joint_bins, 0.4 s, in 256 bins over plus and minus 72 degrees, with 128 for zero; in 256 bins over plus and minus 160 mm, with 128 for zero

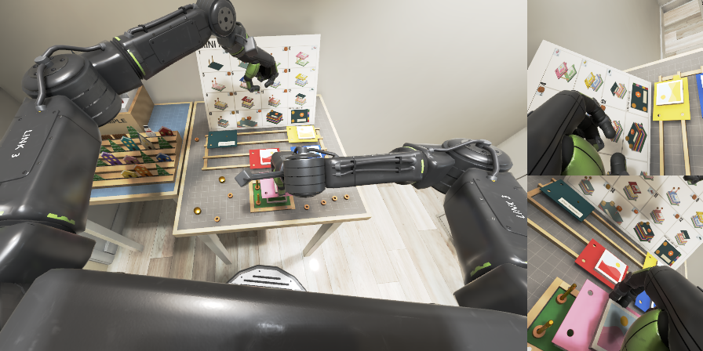R joints 73 25 -90 129 36 -96 90, 380 -11 86, 2 0 -100, 98 18 2, 62, tips 15 8 124, 23 85 126, 6 85 125, -10 43 56, -22 42 51. L joints 93 22 -85 63 95 -60 -10, 633 58 198, 0 1 -100, -65 76 0, 8, tips 18 -30 106, 18 -64 107, 6 -43 74, -10 -40 66, -22 -39 59. Torso joints 391. Base. Head 5 57. Camera 94 6 547, 55 5 -84, 9 -100 0

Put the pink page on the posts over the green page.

128 126 128 127 128 127 128 125 128 128 128 128 128 128 128 128 128 128 128 128 128 128 128 128 128 128 128 128 128 128 22 128 128 128 128 128 128 128 128 128 128 128 128 128 128 128 128 128 128 128 128 128
